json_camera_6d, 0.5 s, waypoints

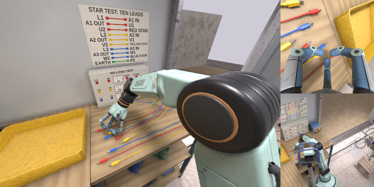R -166 183 481, -52 85 12, -80 -53 29, 19, tips 0 -18 132, 15 9 132, -15 9 133. Base. Head -24 30. Camera 1307, 0 -86 -51
{"arm": {"position": [-0.166, 0.183, 0.481], "rotation": [-0.309, -0.059, -0.949, -0.796, -0.530, 0.292], "gripper": 0.019, "thumb": [0.000, -0.018, 0.132], "index": [0.015, 0.009, 0.132], "middle": [-0.015, 0.009, 0.133]}, "base": [0.000, 0.000, 0.000], "head": [-0.420, 0.532]}

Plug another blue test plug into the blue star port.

{"arm": {"position": [-0.176, 0.202, 0.480], "rotation": [-0.340, -0.066, -0.938, -0.775, -0.546, 0.319], "gripper": 0.022, "thumb": [0.000, -0.018, 0.132], "index": [0.017, 0.010, 0.132], "middle": [-0.016, 0.010, 0.133]}, "base": [0.000, 0.000, 0.000], "head": [-0.419, 0.532]}
